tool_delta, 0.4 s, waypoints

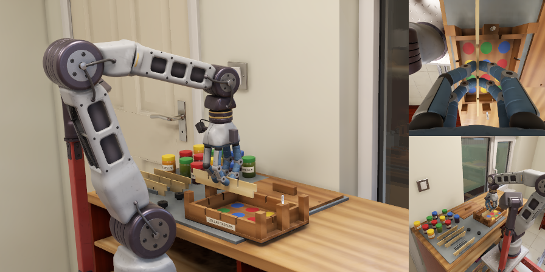R 25 480 1623, -1 100 1, 73 0 68, 0, tips 18 -5 146, 18 8 146, -18 7 146, -18 -6 145. Base. Camera 601, -1 22 98, 100 5 0

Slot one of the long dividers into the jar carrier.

R453502522500498500500t500529481i500461473m500462473r500536474 B500500500
